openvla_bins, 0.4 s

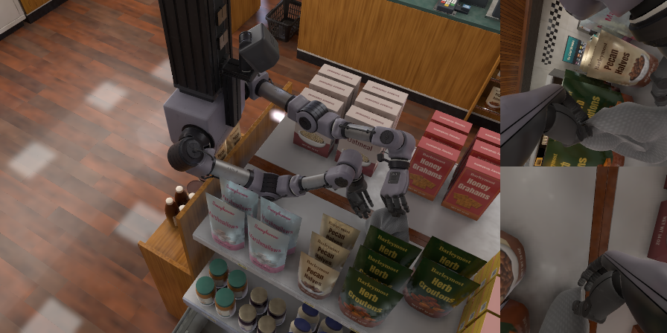R 404 170 1548, 46 89 -1, -4 4 100, 25, tips 15 27 124, 22 67 125, 5 67 125, -13 67 122, -32 68 110. L 470 145 1402, 34 88 33, 65 -48 59, 1, tips 15 -38 125, 21 -54 127, 5 -54 127, -11 -47 121, -28 -49 110. Base. Camera 2736, 0 -61 -79

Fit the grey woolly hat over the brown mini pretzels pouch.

123 125 127 140 153 146 69 128 128 128 128 128 128 128 128 128 128 128 128 128 128 128 128 128 128 128 128 128 0 128 128 128 128 128 128 128 128 128 128 128 128 128 128 128 128 128 128
